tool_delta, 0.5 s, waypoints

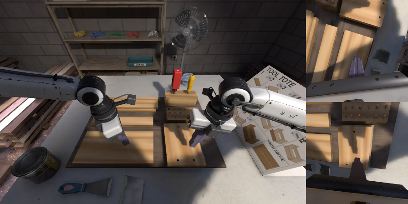R 158 433 227, -16 99 0, 98 16 -8, 0. L -110 433 234, 17 99 0, 41 -7 -91, 0. Base. Head 0 43. Camera 528, 0 68 73, 100 0 0

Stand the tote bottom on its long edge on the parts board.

R533429517501500565500 L396410485500499500501 B500500500 E501500
